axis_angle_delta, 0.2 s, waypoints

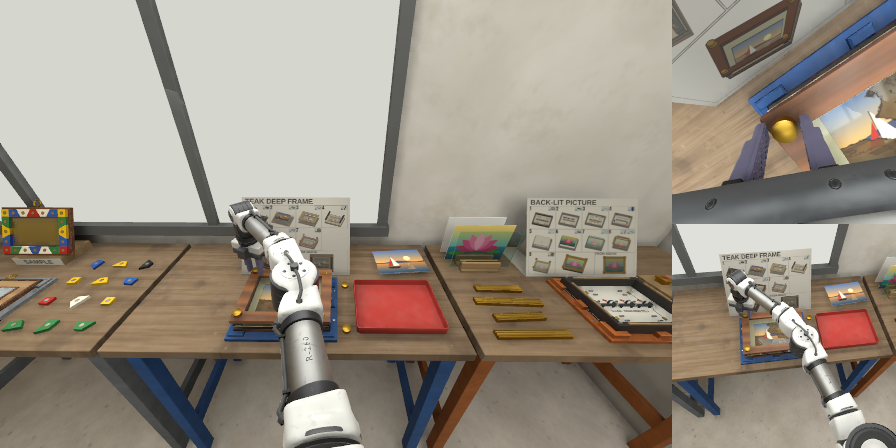R 888 290 71, 0 0 -100, -37 -93 0, 35. Base. Camera 261 1 629, 86 1 -51, 1 -100 0

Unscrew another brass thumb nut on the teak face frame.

position: 0.0 0.0 0.0; rotation: 0.00 0.00 -1.00 31.4; gripper: 3.4
base: 0.0 0.0 0.0
